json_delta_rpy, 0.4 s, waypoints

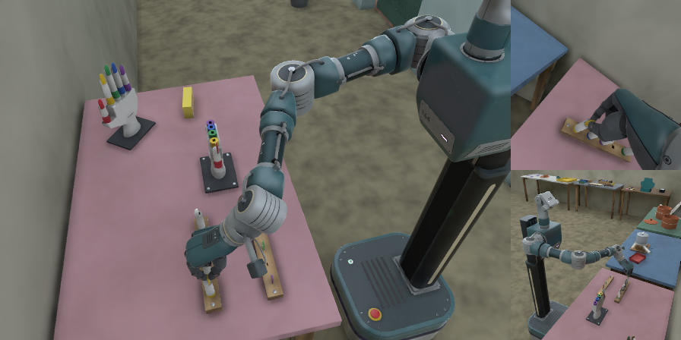R 668 161 104, 8 -1 -100, 99 -11 8, 0, tips 16 40 124, 17 53 125, 7 45 63, -10 43 56, -22 42 51. Base. Camera 637 562 856, -14 -65 -74, -97 24 -4

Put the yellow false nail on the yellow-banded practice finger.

{"arm": {"position": {"x": -4.0, "y": -17.7, "z": 89.8}, "thumb": {"thumb_x": 2.8, "thumb_y": 11.7, "thumb_z": -4.0}, "index": {"index_x": 1.8, "index_y": -11.3, "index_z": -4.5}, "middle": {"middle_x": 0.0, "middle_y": 0.0, "middle_z": -0.1}, "ring": {"ring_x": -0.5, "ring_y": -0.5, "ring_z": 0.4}, "little": {"little_x": 0.4, "little_y": 0.1, "little_z": 0.1}}, "base": {"forward": 0.0, "left": -0.2, "turn_left": 0.0}}
